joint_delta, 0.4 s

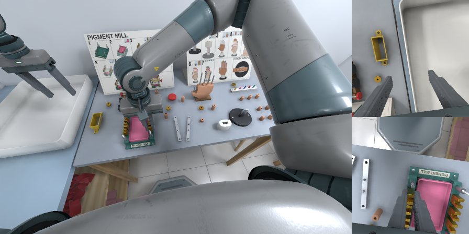R joints 110 7 -106 123 -80 68 -68, 397 48 60, 0 0 -100, 2 100 0, 14. L joints 111 60 -102 101 -79 93 -140, 582 399 147, 1 0 -100, 2 100 0, 80. Torso joints 605. Camera 126 -11 499, 56 -11 -82, -19 -98 0

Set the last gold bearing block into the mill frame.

R489495490502482495509486
